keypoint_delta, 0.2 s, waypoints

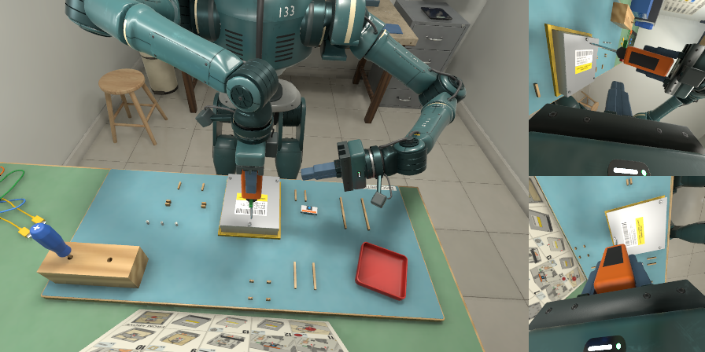R -9 425 349, 0 100 -1, 4 1 100, 42. L 112 449 384, -94 33 3, -33 -94 2, 0. Base. Camera 662, 3 77 64, 100 -4 0

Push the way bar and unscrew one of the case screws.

R521495539499500510499500491 L500500501499495500502504499 B500500500
